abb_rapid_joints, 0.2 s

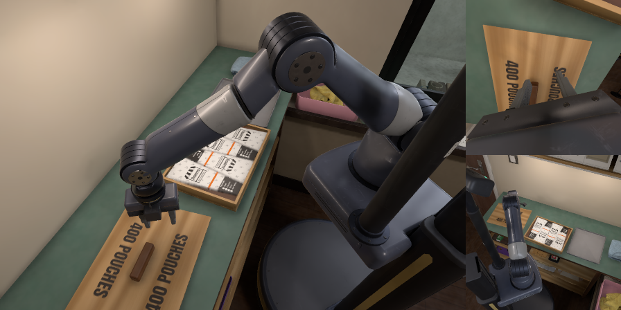R joints -78 63 56 0 60 93, 185 577 864, 1 0 -100, -26 -97 0, 52. Torso joints 536. Base. Camera -203 573 1493, 60 -30 -74, -42 -91 2
MoveAbsJ [-77.9,63.4,56.3,-0.5,60.3,93.0], vmax, fine, tool0;
g_MoveTo 51.6;
Set_torso [535.8];
Set_base [0.0,0.0,0.0];

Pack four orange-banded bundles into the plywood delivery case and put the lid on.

MoveAbsJ [-81.7,69.3,44.2,-0.3,66.8,112.4], vmax, fine, tool0;
Set_base [0.1,0.0,0.0];
